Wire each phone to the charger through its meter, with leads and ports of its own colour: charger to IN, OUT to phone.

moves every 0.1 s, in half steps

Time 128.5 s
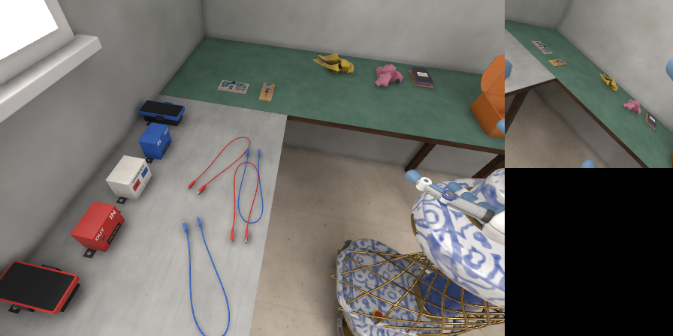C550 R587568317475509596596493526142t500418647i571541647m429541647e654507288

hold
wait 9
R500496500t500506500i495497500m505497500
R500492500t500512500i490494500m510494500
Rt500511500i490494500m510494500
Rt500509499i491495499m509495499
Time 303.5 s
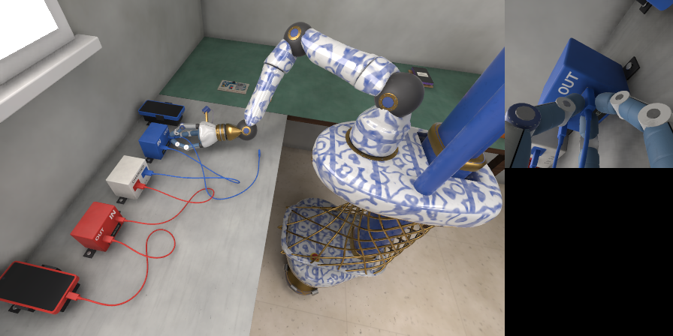C550 R438645409401513494513599501010t500487647i512508647m490506648e538575450

R494500502t500522487i473484481m526485479
R492500502t500524485i471483478m528483477
R492500502i477483480
R490500503
R488502501
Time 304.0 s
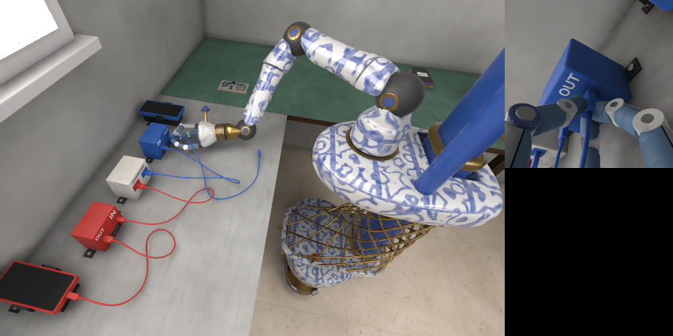C550 R437645409401513494513599501004t500489646i504508644m492506646e538575449

R486502502
R486502502
R484502503
R484502503
R484502503
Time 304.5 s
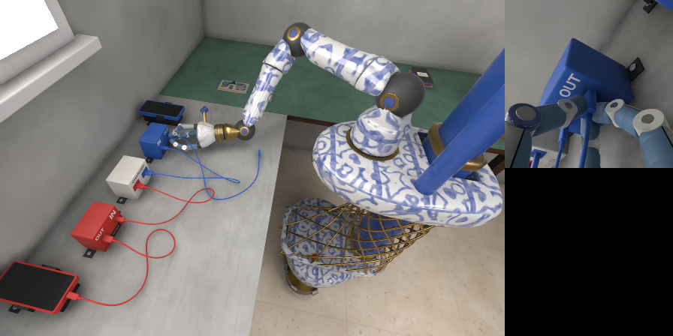C550 R437645409401513494513599501004t500490645i503508644m492506646e537575449

R483502505
R481500506
hold
hold
R488500503t500519489i482485485m524484481
R494500502t500508495i493492494m512491491
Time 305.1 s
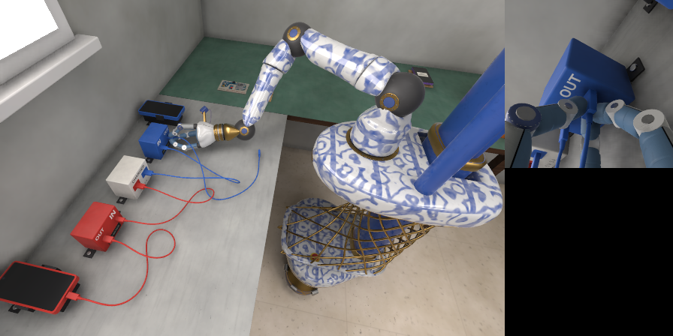C550 R436644409401513494513599501004t500490645i503509644m492507646e537575449

R498500501t500496500i506500501m498499499
R500500500t500492502i512503503m492502501
R502500499t500492502i513503503m492503501
R506500500t500493502i513502503m492503501
R511502501t500498500i506499501m497502500
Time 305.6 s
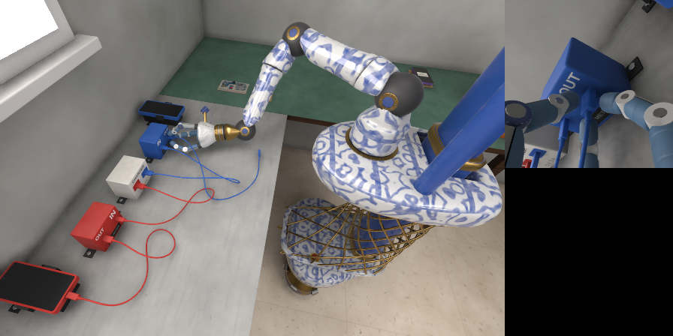C550 R437645409401513495513599501023t500481647i517511647m483509647e537575449

R514504504i501498500
R517502516m501500500
R518500526
R520490534
R520476532
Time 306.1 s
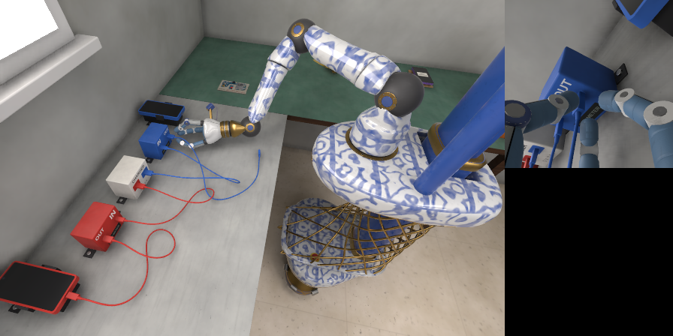C550 R442644415401514495514599501022t500481647i516509647m484510647e541574453

R522450527
R526430519e529432508
R526432511
R522444504
R513470500
